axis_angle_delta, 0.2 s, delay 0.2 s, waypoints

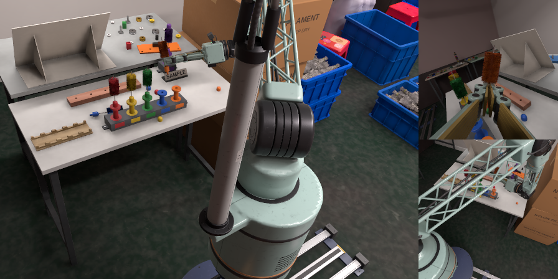R 819 -149 974, 41 89 -22, 79 -46 -40, 1. Base. Camera -435 635 1858, 56 -49 -67, -57 -81 11

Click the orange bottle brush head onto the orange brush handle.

position: -2.0 -1.0 -0.7; rotation: 0.18 -0.89 0.42 10.1; gripper: 0.0
base: 0.0 0.0 0.0
